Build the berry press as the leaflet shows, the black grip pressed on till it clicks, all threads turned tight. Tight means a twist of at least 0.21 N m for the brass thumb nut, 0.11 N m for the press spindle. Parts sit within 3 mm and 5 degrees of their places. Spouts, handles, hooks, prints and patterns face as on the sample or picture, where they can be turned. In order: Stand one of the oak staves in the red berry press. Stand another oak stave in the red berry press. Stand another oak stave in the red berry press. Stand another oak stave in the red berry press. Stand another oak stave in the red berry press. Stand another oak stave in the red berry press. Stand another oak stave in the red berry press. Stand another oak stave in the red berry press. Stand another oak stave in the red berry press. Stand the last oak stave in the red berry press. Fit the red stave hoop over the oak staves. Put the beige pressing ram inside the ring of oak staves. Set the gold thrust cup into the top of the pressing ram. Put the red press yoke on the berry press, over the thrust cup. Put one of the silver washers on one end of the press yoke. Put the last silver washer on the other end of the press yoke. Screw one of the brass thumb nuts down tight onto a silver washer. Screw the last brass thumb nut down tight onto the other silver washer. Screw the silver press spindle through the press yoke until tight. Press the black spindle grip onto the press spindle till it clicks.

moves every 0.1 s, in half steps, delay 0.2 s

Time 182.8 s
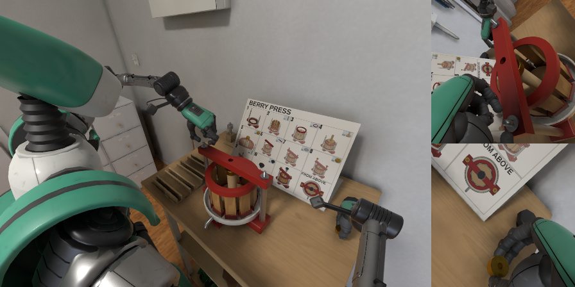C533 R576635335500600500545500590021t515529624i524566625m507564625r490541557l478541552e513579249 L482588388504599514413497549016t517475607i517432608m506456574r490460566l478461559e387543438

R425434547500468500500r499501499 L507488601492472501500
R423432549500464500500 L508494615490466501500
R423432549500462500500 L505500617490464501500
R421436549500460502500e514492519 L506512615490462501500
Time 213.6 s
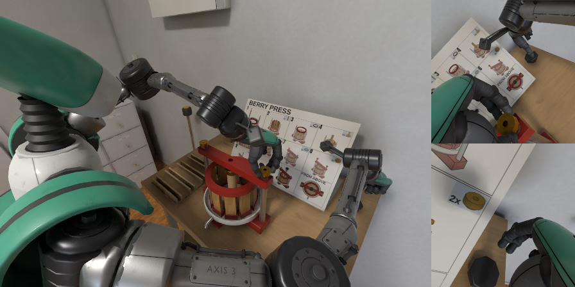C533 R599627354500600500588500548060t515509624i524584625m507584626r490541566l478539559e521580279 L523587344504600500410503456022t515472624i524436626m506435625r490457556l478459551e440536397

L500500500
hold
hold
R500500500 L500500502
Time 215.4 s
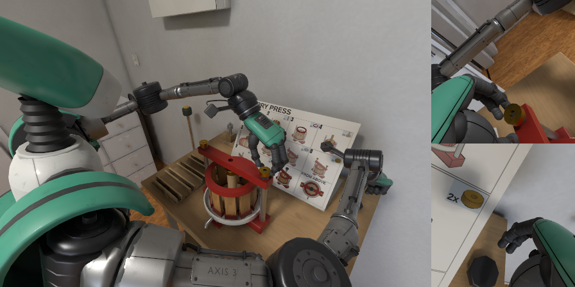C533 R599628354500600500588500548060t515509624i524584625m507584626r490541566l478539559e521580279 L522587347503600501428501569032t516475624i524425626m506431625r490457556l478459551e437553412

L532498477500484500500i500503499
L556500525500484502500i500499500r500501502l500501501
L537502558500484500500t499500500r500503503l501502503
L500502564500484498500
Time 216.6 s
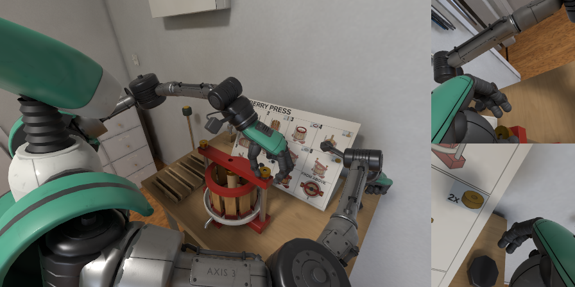C533 R599627354500600500588500548060t515509624i524584625m507584626r490541566l478539559e521580279 L525587342502600501410501544037t522482625i524430625m506430625r490459563l478461557e439548407

L463502515500484500500t494492499e471478530
L454496452500486500500t499498500l500500501
L479498426502486500500t501500500l500500501
L517500441502488500500
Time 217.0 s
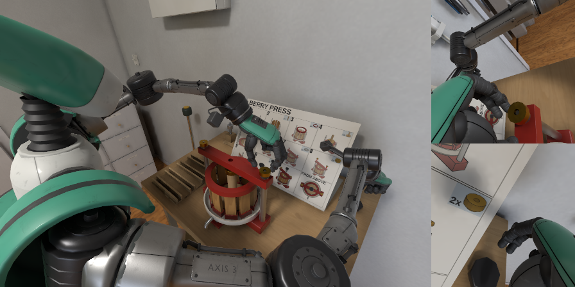C533 R599628355500600500588500548060t515509624i524584625m507584626r490541566l478539559e521580279 L521587344502600501405502532034t514476624i524426626m506427626r490459565l479461559e435545412

L541500494500486500500m501503499
L538500548498486500500
L510500569500484500500r500501501
L476500562502484500500t492495499e468488539
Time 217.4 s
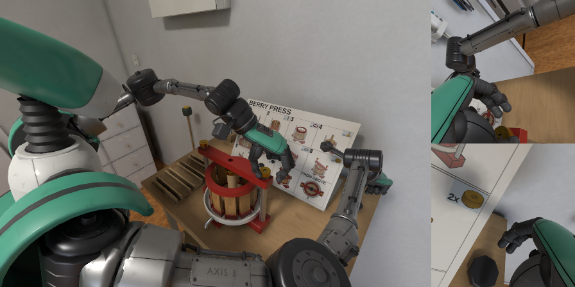C533 R599627354500600500588500548060t515509624i524584625m507584626r490541566l478539559e521580279 L526587342502600501403501524036t522481625i524430625m506430625r490459565l479461559e439544406

L461500509500486500500t493492499e478478520
L465500445500486500500t499498500
L495500423500486500500
L529500444500486502500
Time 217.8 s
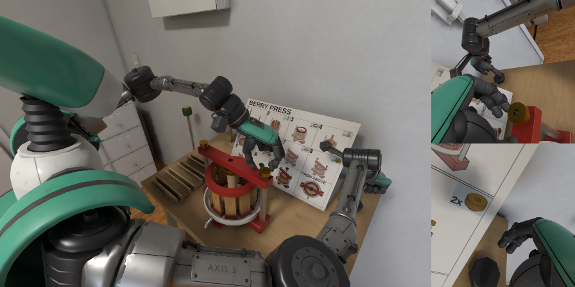C533 R599628355500600499588500548060t515509624i524584625m507584626r490541566l478539559e521581279 L521587347502600502401502513033t514476624i523426626m506430625r490460566l479461559e435541410

L540500502500486502500
L527500557500486500500m500501500
L496500572500486498500e474494538
L465500555502484498500
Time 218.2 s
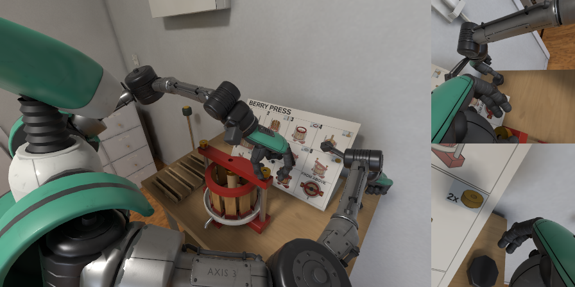C533 R599627354500600500588500548060t515509624i524584625m507584626r490541566l478539559e521580279 L526587343501600502400501503036t522480625i524430625m507430625r490460566l479461559e439541403

L460500500500486500500t493492499
L478500438500486502500t499498499
L511498425500486502500
L538500453500486502500t501501500
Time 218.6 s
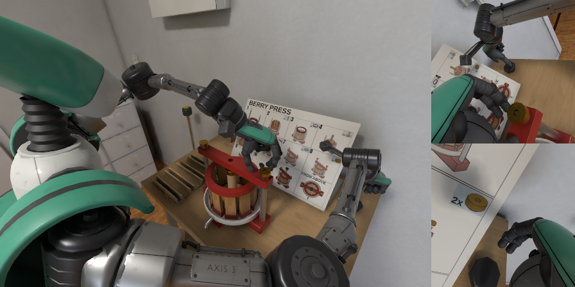C533 R599628355500600499588500548060t515509624i524584625m507584626r490541566l478539559e521580279 L521587346501600502400501492033t514476624i523426626m506430625r490460566l479461559e437539406

L539500510500486500500
L515502562500486500500e488494517
L482500569500486498500e472490544
L456500546502484498500t493496500e470484539
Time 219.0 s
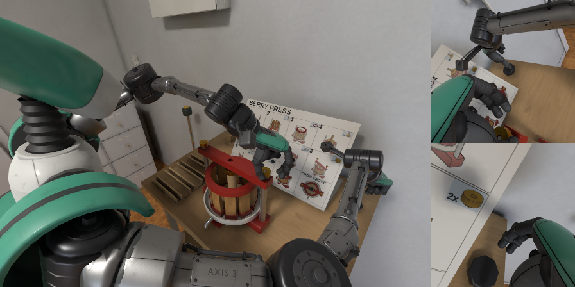C533 R599627354500600500588500548060t515509624i524584625m507584626r490541566l478539559e521580279 L526587346500600502402501481039t522484625i524430625m506430625r490460566l479461559e440539400

L461502490500486500500t494492499
L490500435500486502500t499497500
L525498428502486502500t501499500
L545500464500486502500
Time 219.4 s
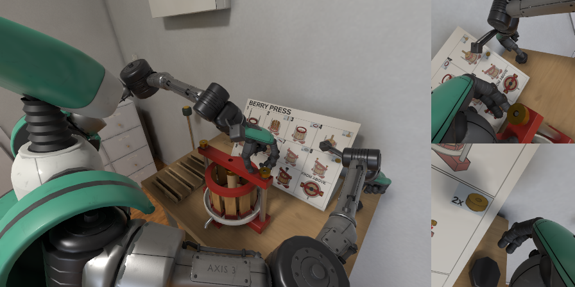C533 R599627355500600499588500548060t515509624i524584625m507584626r490541566l478539559e521581279 L521587346501600502404501472033t514476624i524427626m506430625r490460566l479461559e438536401

L534500519500486500500t501501500
L502500566500484500500e491518537
L477500556500484498500
L475500514500484500500t492496499
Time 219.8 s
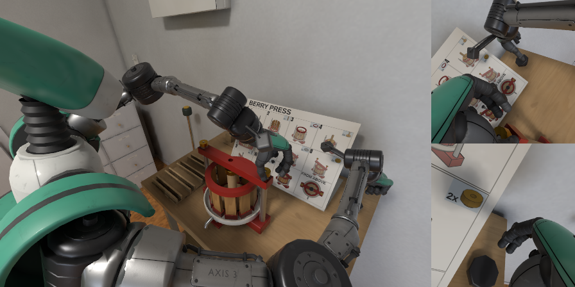C533 R599628354500600500588500548060t515509624i524584625m507584626r490541566l478539559e521580279 L526587345500600502407501462036t522481625i524430625m506430625r490460566l479461559e442538396

L486502479500490500500t493491499
L494500473t497494499
L499500490502498500500t500499500
L498498500
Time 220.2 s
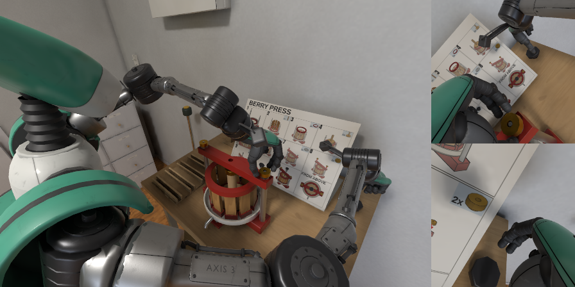C533 R599628354500600500588500548060t515509624i524584625m507584626r490541566l478539559e521580279 L523587345500600502411501455031t513475624i524430625m506430625r490460566l479461559e442539396

Lt502501500
L489498507t501501500
L472498520
L478498504
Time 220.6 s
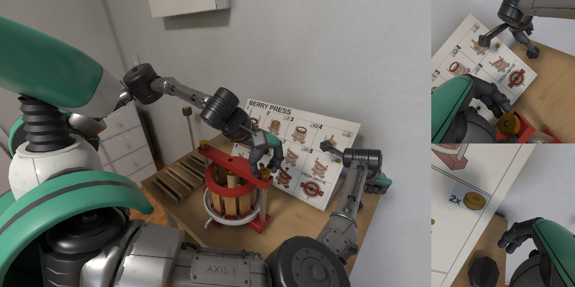C533 R599627355500600500588500548060t515509624i524584625m507584626r490541566l478539559e521580279 L522587346500600502411501455032t515476624i524430625m506430625r490460566l479461559e442538397

L508500461
L537500443
L551502470
L532500521e502502496
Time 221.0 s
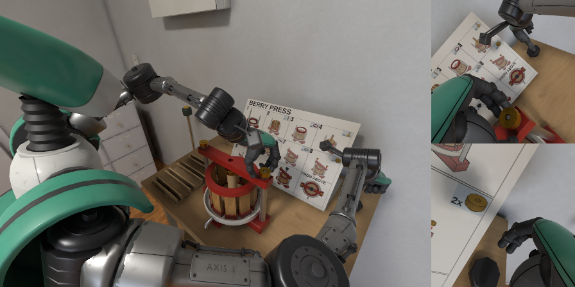C533 R599627355500600500588500548060t515509624i524584625m507584626r490541566l478539559e521580279 L523587342500600502411501454033t515477624i524429625m506428626r490460566l479461559e443539393

L498498564
L464498561
L447500533
L463500483t494492499
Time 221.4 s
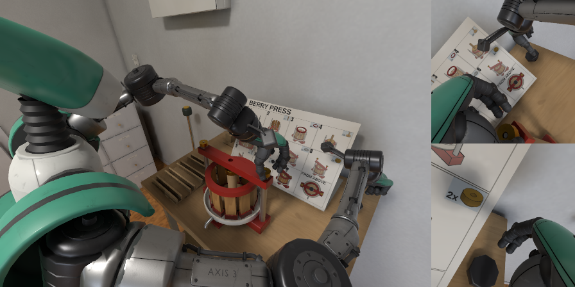C533 R599627354500600500588500548060t515509624i524584625m507584626r490541566l478539559e521580279 L523587349500600502411501454036t517480625i524430625m506430625r490460566l479461559e441539398

L504498432t499497500
L538500433t500499500
L551502470e520506452
L532500525t501501500
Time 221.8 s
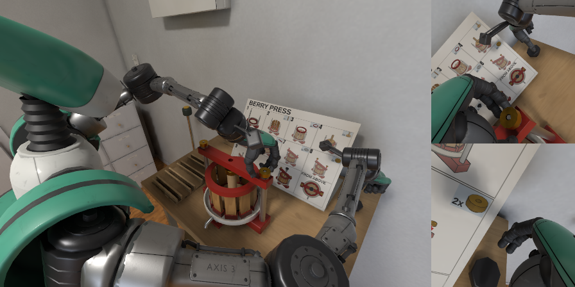C533 R599628355500600500588500548060t515509624i524584625m507584626r490541566l478539559e521580279 L524587340500600503411501454032t514476624i524429625m506429625r490460566l479461559e443539393

L496498566
L464498561
L447500533t492496499
L466500481t493492499
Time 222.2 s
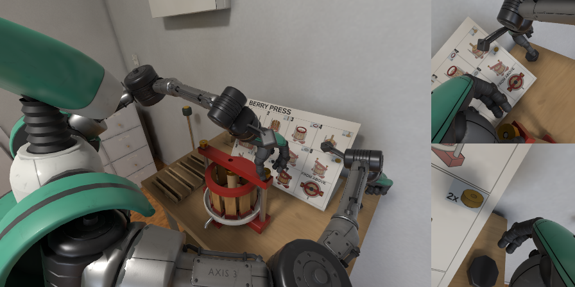C533 R599627354500600500588500548060t515509624i524584625m507584626r490541566l478539559e521581279 L523587349500600502411501454036t517481625i524430625m506430625r490460566l479461559e441539398

L504500432t498497500e521494450
L538500433t501499500
L549502472
L532502527t501501500
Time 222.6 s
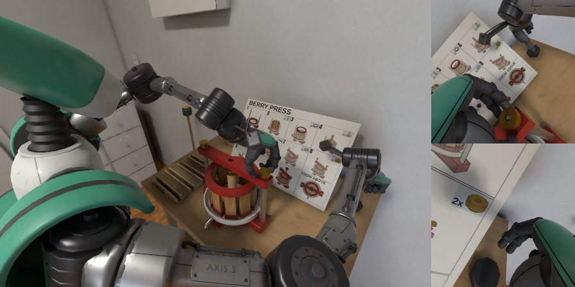C533 R599627355500600500588500548060t515509624i524584625m507584626r490541566l478539559e521580279 L523587341500600503411501454033t514476624i524429625m506428626r490460566l479461559e443538393

L496500566
L464498561
L447498533t492496499e472484548
L466500481t494492499
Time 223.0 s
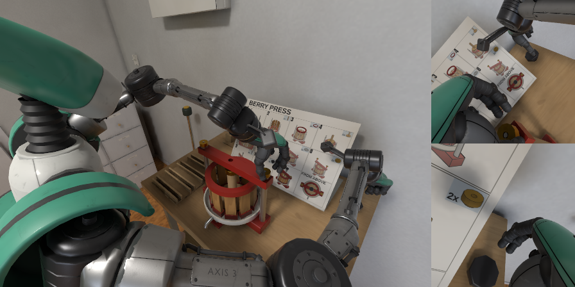C533 R599627354500600500588500548060t515509624i524584625m507584626r490541566l478539559e521580279 L523587349500600502411501454036t517480625i524430625m506430625r490460566l479461559e441540398

L504500432t499497500
L538500433t501499500
L549502472t501501500
L532500527
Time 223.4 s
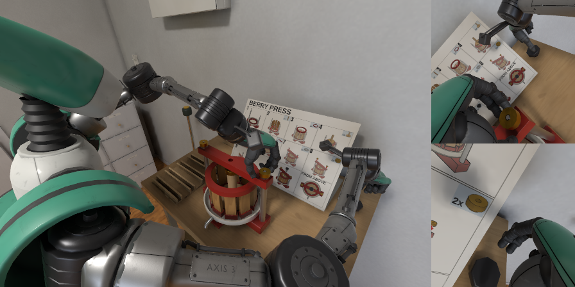C533 R599627355500600500588500548060t515509624i524584625m507584626r490541566l478539559e521580279 L523587341500600503411501454033t514476624i524429625m506427626r490460566l479461559e443539393

L496498566
L464498561e468490563
L447500533t493495500e471486550
L466500481t494492499e494488503
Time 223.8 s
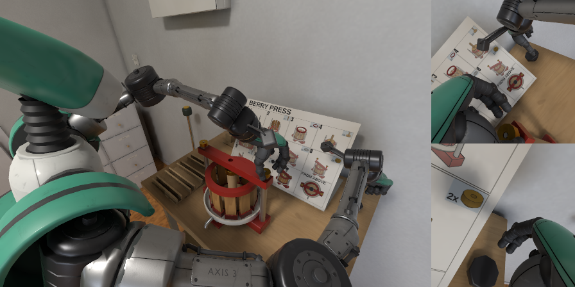C533 R599627354500600500588500548060t515509624i524584625m507584626r490541566l478539559e521580279 L523588349500600502411501454036t517481625i524430625m506430625r490460566l479461559e441539398

L504500432t499497500e523498450
L538500433t501500500
L549500472t501501500
L532500527
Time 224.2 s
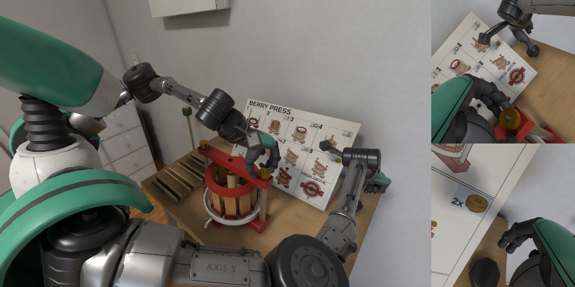C533 R599627355500600500588500548060t515509624i524584625m507584626r490541566l478539559e521580279 L523588341500600503411501454033t514476624i524429625m506428626r490460566l479461559e443538393

L496500566
L464498561
L447500533t493495499e469486551
L466500481t494492499
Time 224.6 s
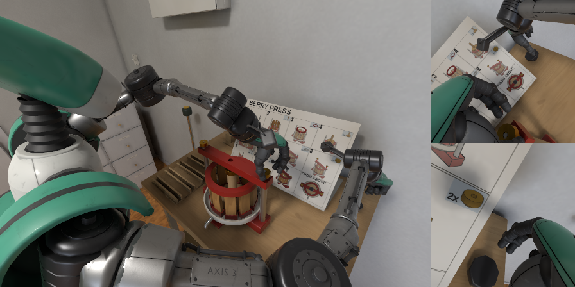C533 R599627354500600500588500548060t515509624i524584625m507584626r490541566l478539559e521580279 L524588348500600502411501455038t519483625i524430625m506430625r490460566l479461559e441540398

L504500434t499497500
L538498433t501500500
L549500472t501501500
L530500525
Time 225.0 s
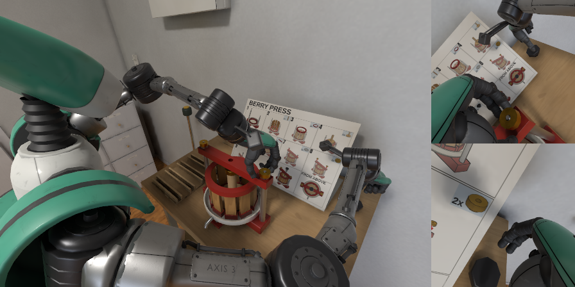C533 R599627355500600500588500548060t515509624i524584625m507584626r490541566l478539559e521580279 L524588340500600503411501454032t515476624i524430625m506429625r490460566l479461559e443539393

L496500566e480498548
L464500561e471488560
L449498534
L465498483t492492499
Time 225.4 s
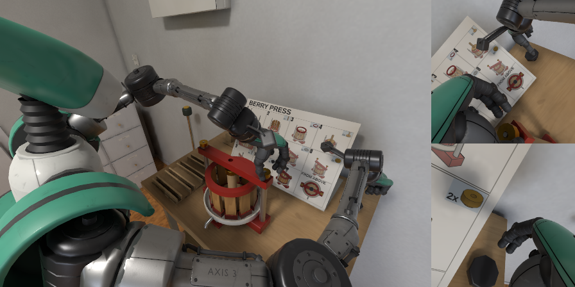C533 R599627354500600500588500548060t515509624i524584625m507584626r490541566l478539559e521580279 L524588348500600502411501455039t520483625i524430625m506430625r490460566l479461559e441539398

L504500434t498498500
L538500433t500499500
L549502470
L530500525t501500500
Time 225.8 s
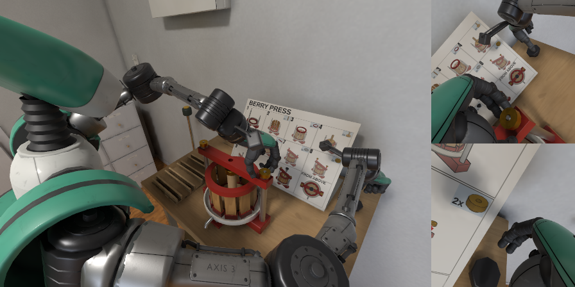C533 R599627355500600500588500548060t515509624i524584625m507584626r490541566l478539559e521580279 L523588341500600503411501454033t514477624i524429625m506427626r490460566l479461559e443539393

L496500566e480496546
L475498554
L475498514
L486498481t490491499
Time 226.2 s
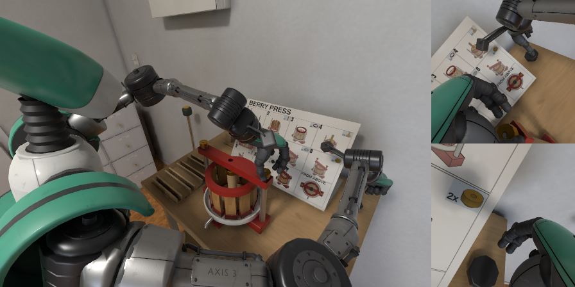C533 R599627354500600500588500548060t515509624i524584625m507584626r490541566l478539559e521580279 L524588348500600502411501455037t519482625i524430625m506430625r490460566l479461559e442539397

L494500475t496494499
Lt500499500
hold
hold
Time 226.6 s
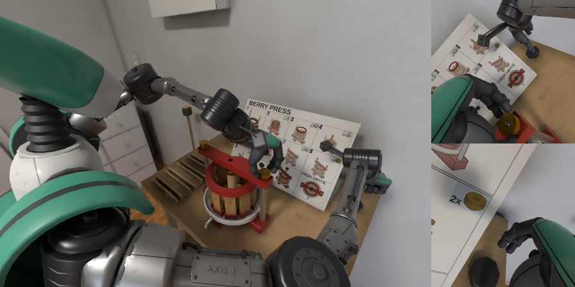C533 R599628354500600500588500548060t515509624i524584625m507584626r490541566l478539559e521580279 L523588345500600503411501455031t513475624i524430625m506430625r490460566l479461559e442539396

Lt501501500
Lt501498500i500502500m500503500
L502500500t500495500i500505500m500505500
L504498502
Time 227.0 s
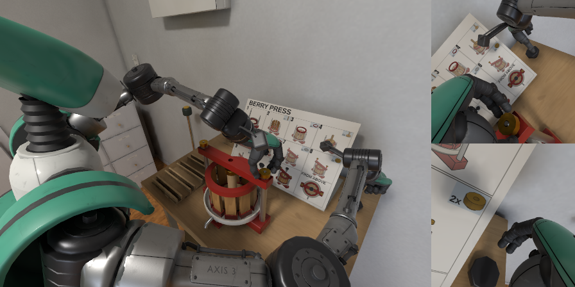C533 R599627355500600500588500548060t515509624i524584625m507584626r490541566l478539559e521580279 L523588345500600503411501455029t515475624i524431625m506431625r490460566l479461559e442539396

Lt500501500i500505500m500505500
Li500505500m500505500
Li500505500m500505500
Li500501500m500505500
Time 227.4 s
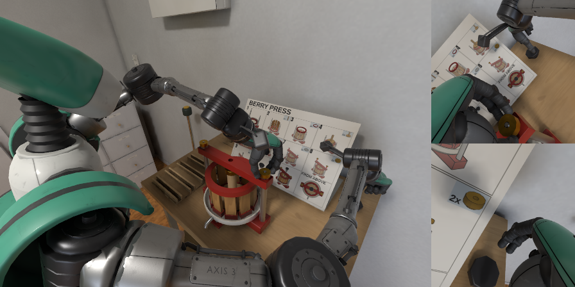C533 R599627354500600500588500548060t515509624i524584625m507584626r490541566l478539559e521580279 L523588345500600503411501455025t515477625i524437626m506438625r490460566l479461559e442539396

Lt500496500i500501500m500501500
Lt501482496i499507498m499505497r500499498l500500499
Lt503472492i498513496m499510495r500500497l500500497
L500500500500504500500t503472491i498513495m499512494r500500497l501500497
L502500500500526500500t504473491i497514495m500513494r500500497
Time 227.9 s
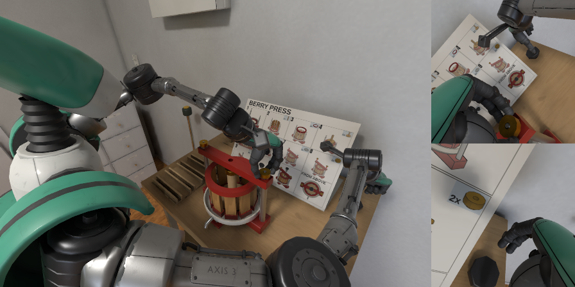C533 R599627354500600500588500548060t515509624i524584625m507584626r490541566l478539559e521580279 L523588345500600503411501455021t514475624i524438626m506439625r490460565l479461558e442539396

L502498500500548500500t504473491i497514495r500500497l501499498
L500498500500560500500t504471490i497515495r500500497l500500498e484514543
L500498498500564500500t502467488i498517494m499513494r500500497l500500498
L500498496500564500500t499464486i497520493m499513494r500500497l500500498
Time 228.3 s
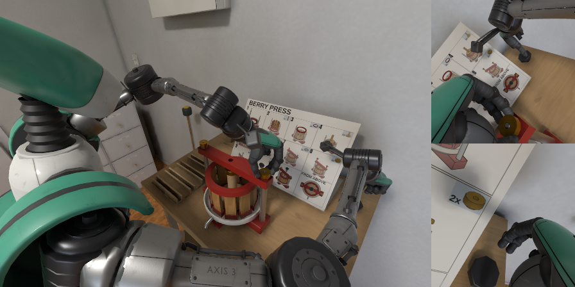C533 R599627355500600500588500548060t515509624i524584625m507584626r490541566l478539559e521580279 L523588345500600503403501475020t517475625i523438625m507441624r491460561l479460555e440541402

L500498496500564500500t498463484i497521491m499514493l500499498
L498498496500564500500m499513493r499499498l500499498
L498498496498562500500t497464485e496530518
L498496496498550500500
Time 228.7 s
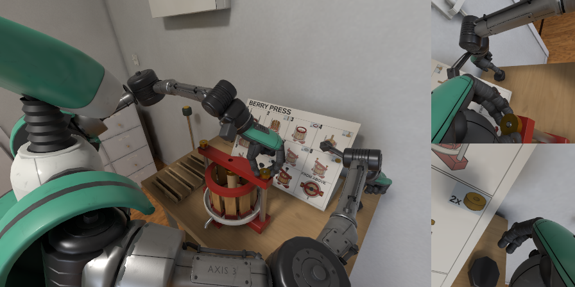C533 R599627355500600500588500548060t515509624i524584625m507584626r490541566l478539559e521581279 L524588345500600503402500519019t520474624i523437626m507442624r491460558l479460553e438547408

L496496496500534500500t494465485r500499499l500499499
L496496496500526500500
L496496496500524500500t492465485i497523491m499511494r500499499
L498498498500494500500
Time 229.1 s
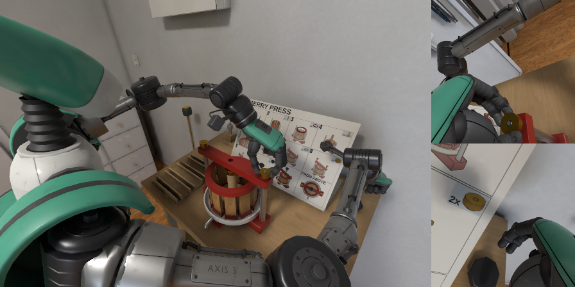C533 R599628355500600500588500548060t515509624i524584625m507584626r490541566l478539559e521580279 L524588345501600502412499547018t522473624i523436626m506443624r490459557l478459551e438551410

hold
Lt491465485r500498499
hold
hold
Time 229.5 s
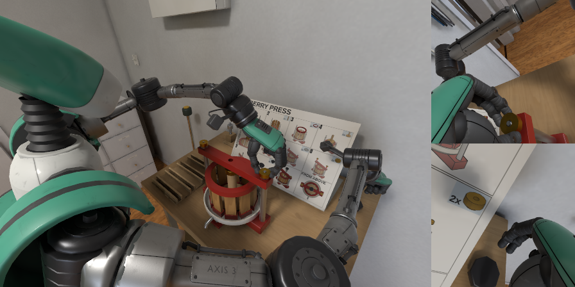C533 R599627355500600500588500548060t515509624i524584625m507584626r490541566l478539559e521580279 L524588345501600502411500546018t520473624i522436626m505443624r490458556l478458551e438551410

L498498500502492500500t495478493i500515495m500507497
L498498500502484500500t499496499i500503499m500501499r500501500
L500498498500486500500t500501500i499499500m500499500
Lt500501500i499499500m500499500
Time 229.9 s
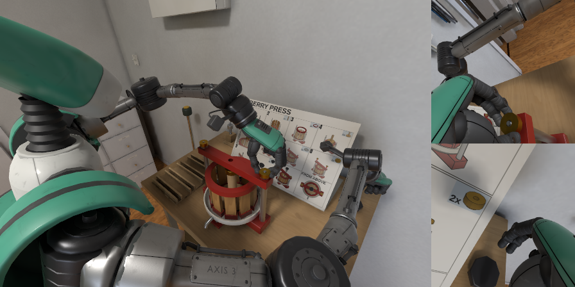C533 R599628354500600500588500548060t515509624i524584625m507584626r490541566l478539559e521580279 L524588345501600503409499541019t519474624i523436626m505443625r490457556l478458551e438550410

Lt500501500i499498500m500498500
L498500500t500501500i500497500m500498500
Lt499505500i500493500m500489500r500501502l500501502
Lt497509500i501491500m501481500r500502506l500501503
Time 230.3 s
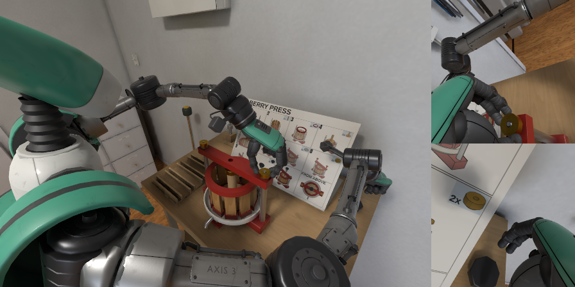C533 R599627355500600500588500548060t515509624i524584625m507584626r490541566l478539559e521580279 L524588345501600502408500538024t519476625i521434626m505440625r490458556l478458551e438549410

Lt497506499i502493499m501485500r500500505l501503504
Lt497502499m501494500r500501503l501501505
L500496500t498499500r500500502
L500482500r500500502l500500503
